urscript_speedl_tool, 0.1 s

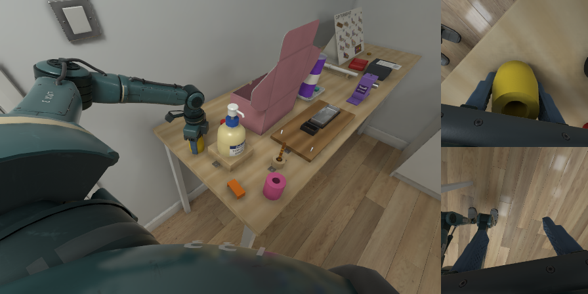R 486 306 13, 0 100 -1, 94 0 -33, 84. L -88 516 511, 0 100 0, 23 0 97, 56. Base. Head 35 46. Camera 534, 0 72 70, 100 0 0

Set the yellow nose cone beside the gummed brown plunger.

speedl(in_tool([0.000, 0.000, 0.000, 0.00, 0.00, 0.00]), a=5) # right
rq_move(61) # right
speedl(in_tool([0.006, -0.022, -0.160, 0.00, 0.00, 0.00]), a=5) # left
rq_move(141) # left
set_base([0.000, 0.000, 0.00])
set_head([0.00, 0.00])
